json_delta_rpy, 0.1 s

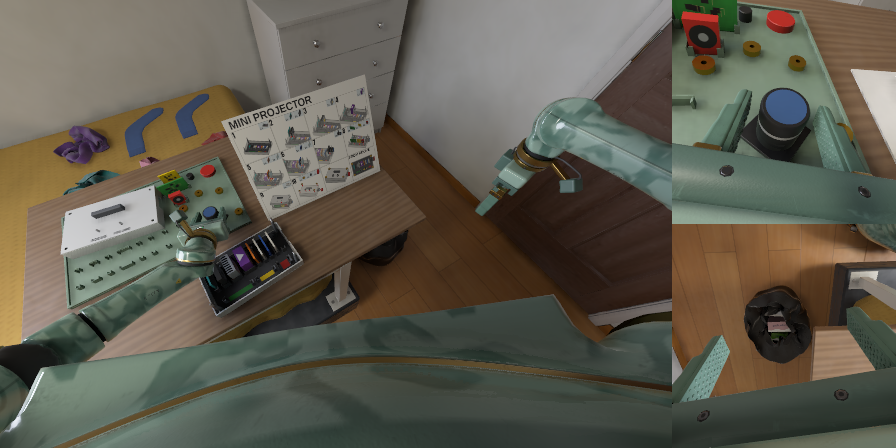R 400 -442 980, 0 0 -100, -56 83 0, 110. L 530 307 851, 90 13 -42, 14 -99 0, 58. Base. Head -8 60. Camera 100 -9 1465, 49 -7 -87, -13 -99 0

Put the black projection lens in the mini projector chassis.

{"left": {"position": {"x": -0.4, "y": -0.2, "z": 0.3}, "grip": 0.17}}
